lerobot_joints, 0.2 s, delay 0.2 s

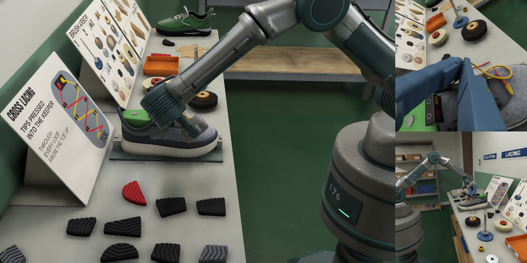R joints 6 45 84 -58 85 -4, 573 -265 976, -35 -81 -47, -54 58 -61, 0. Torso joints 118. Base. Camera 849 650 1502, -29 -79 -54, -94 34 2
{"j1.pos": 5.8, "j2.pos": 45.3, "j3.pos": 84.1, "j4.pos": -57.8, "j5.pos": 84.9, "j6.pos": -4.0, "grip.pos": 0, "t1.pos": 118.4, "forward.pos": 0.0, "left.pos": 0.0, "turn_left.pos": 0.0}

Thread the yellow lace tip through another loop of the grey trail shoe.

{"j1.pos": 6.1, "j2.pos": 44.4, "j3.pos": 85.0, "j4.pos": -57.4, "j5.pos": 83.0, "j6.pos": -2.4, "grip.pos": 0, "t1.pos": 118.4, "forward.pos": 0.0, "left.pos": 0.0, "turn_left.pos": 0.0}
